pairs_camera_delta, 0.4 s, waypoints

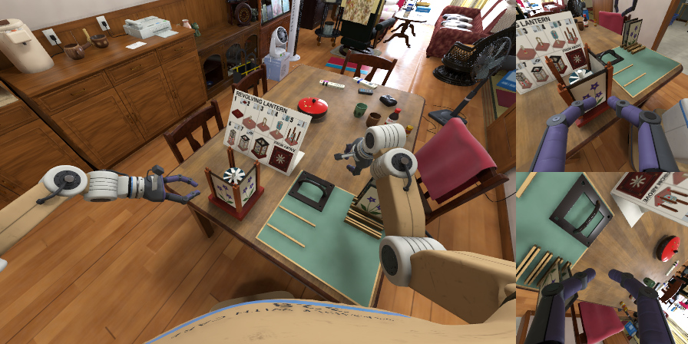R 323 -36 708, 8 19 98, -14 -97 20, 19, tips 0 -18 146, 0 17 146. L -205 53 640, 77 7 63, 40 71 -57, 16, tips 0 17 146, 0 -16 146. Base. Head -9 51. Camera 1505, 0 -63 -78

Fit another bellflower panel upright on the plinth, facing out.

R: position x=+76 y=+46 z=+1 rotation rx=-13.7 ry=-2.1 rz=+31.3 grip=+1 thumb thumb_x=+0 thumb_y=+0 thumb_z=+0 index index_x=+0 index_y=+0 index_z=+0 | L: position x=+0 y=+0 z=+0 grip=+1 thumb thumb_x=+0 thumb_y=+1 thumb_z=+0 index index_x=+0 index_y=+0 index_z=+0 | base forward=+0 left=+0 turn_left=+0.0 | head pan=-0.1 tilt=+0.1
